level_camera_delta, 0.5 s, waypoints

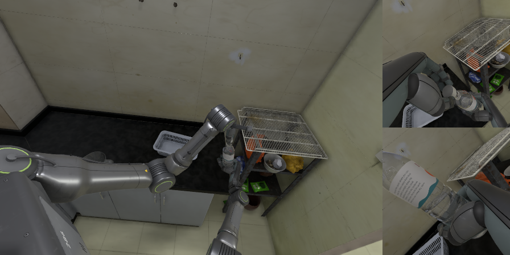R 257 797 621, -61 15 78, 77 -13 63, 8, tips 18 37 146, 25 63 148, 5 62 147, -14 59 145, -33 106 130. L 241 583 574, 20 98 1, -31 7 -95, 21, tips 19 -36 148, 28 -75 149, 7 -74 148, -12 -51 67, -26 -50 60. Camera 1038, 7 68 73, 99 -10 0

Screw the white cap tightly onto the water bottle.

R500500500499500500492t502509498i499494499m500500500l500500500 L503512503500500500485t503471489i497519493m500513494r500500500l500500500
